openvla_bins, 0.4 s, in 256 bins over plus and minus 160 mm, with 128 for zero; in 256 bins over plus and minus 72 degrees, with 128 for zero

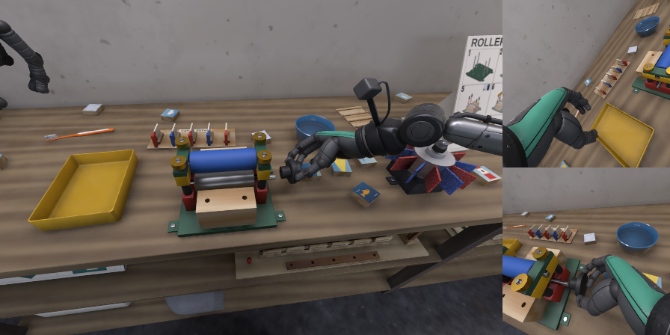R 101 4 451, -68 67 31, -12 -51 85, 32, tips 15 24 124, 24 84 126, 6 58 120, -10 43 56, -22 41 51. L -351 -115 310, -4 71 71, -31 66 -68, 40, tips 15 -19 124, 24 -74 126, 6 -74 125, -10 -40 66, -22 -39 60. Base. Head -7 36. Camera 393, 2 -70 -71

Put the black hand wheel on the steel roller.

127 133 133 127 128 128 42 128 126 130 128 130 130 128 128 129 128 128 128 128 128 128 128 128 128 128 128 128 106 128 128 128 128 128 128 128 128 128 128 128 128 128 128 128 128 128 128 128 128
